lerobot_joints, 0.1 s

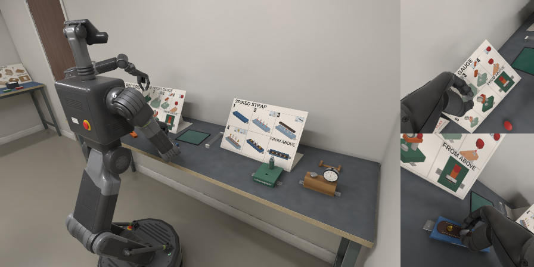R joints 26 6 -63 111 -11 -108 71, 355 22 49, 1 0 -100, 98 -22 1, 13, tips 15 31 124, 24 59 125, 6 60 125, -10 42 56, -22 42 51. L joints 94 63 -81 112 75 -69 36, 482 253 300, 1 -1 -100, -96 27 -1, 6, tips 14 -34 124, 24 -54 125, 6 -57 125, -10 -43 56, -22 -42 51. Torso joints 390. Base. Camera -498 -951 699, 70 55 -45, 58 -81 -7
{"right_j1.pos": 25.6, "right_j2.pos": 5.7, "right_j3.pos": -63.4, "right_j4.pos": 111.2, "right_j5.pos": -11.3, "right_j6.pos": -107.8, "right_j7.pos": 71.2, "right_grip.pos": 14, "right_thumb_x.pos": 15.0, "right_thumb_y.pos": 31.4, "right_thumb_z.pos": 124.1, "right_index_x.pos": 24.1, "right_index_y.pos": 59.1, "right_index_z.pos": 125.3, "right_middle_x.pos": 5.5, "right_middle_y.pos": 60.5, "right_middle_z.pos": 125.2, "right_ring_x.pos": -9.9, "right_ring_y.pos": 41.9, "right_ring_z.pos": 56.4, "right_little_x.pos": -21.7, "right_little_y.pos": 41.9, "right_little_z.pos": 51.3, "left_j1.pos": 94.4, "left_j2.pos": 63.3, "left_j3.pos": -81.5, "left_j4.pos": 112.0, "left_j5.pos": 75.4, "left_j6.pos": -69.4, "left_j7.pos": 35.8, "left_grip.pos": 7, "left_thumb_x.pos": 14.4, "left_thumb_y.pos": -34.4, "left_thumb_z.pos": 124.2, "left_index_x.pos": 23.8, "left_index_y.pos": -54.3, "left_index_z.pos": 125.4, "left_middle_x.pos": 6.2, "left_middle_y.pos": -57.4, "left_middle_z.pos": 125.4, "left_ring_x.pos": -9.8, "left_ring_y.pos": -43.0, "left_ring_z.pos": 55.6, "left_little_x.pos": -21.8, "left_little_y.pos": -42.0, "left_little_z.pos": 51.0, "t1.pos": 389.9, "forward.pos": 0.0, "left.pos": 0.0, "turn_left.pos": 0.0}

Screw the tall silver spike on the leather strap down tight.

{"right_j1.pos": 27.3, "right_j2.pos": 11.6, "right_j3.pos": -63.7, "right_j4.pos": 115.5, "right_j5.pos": -3.0, "right_j6.pos": -98.8, "right_j7.pos": 60.8, "right_grip.pos": 23, "right_thumb_x.pos": 15.2, "right_thumb_y.pos": 29.1, "right_thumb_z.pos": 124.1, "right_index_x.pos": 24.1, "right_index_y.pos": 65.9, "right_index_z.pos": 125.3, "right_middle_x.pos": 5.5, "right_middle_y.pos": 65.2, "right_middle_z.pos": 125.2, "right_ring_x.pos": -9.9, "right_ring_y.pos": 40.9, "right_ring_z.pos": 59.4, "right_little_x.pos": -20.7, "right_little_y.pos": 39.9, "right_little_z.pos": 56.3, "left_j1.pos": 94.4, "left_j2.pos": 63.3, "left_j3.pos": -81.5, "left_j4.pos": 112.0, "left_j5.pos": 75.4, "left_j6.pos": -69.5, "left_j7.pos": 35.8, "left_grip.pos": 0, "left_thumb_x.pos": 15.8, "left_thumb_y.pos": -43.2, "left_thumb_z.pos": 122.3, "left_index_x.pos": 22.2, "left_index_y.pos": -48.4, "left_index_z.pos": 123.5, "left_middle_x.pos": 5.8, "left_middle_y.pos": -53.5, "left_middle_z.pos": 123.7, "left_ring_x.pos": -10.0, "left_ring_y.pos": -42.4, "left_ring_z.pos": 56.2, "left_little_x.pos": -21.4, "left_little_y.pos": -42.0, "left_little_z.pos": 51.0, "t1.pos": 389.9, "forward.pos": -0.1, "left.pos": 0.0, "turn_left.pos": 0.0}
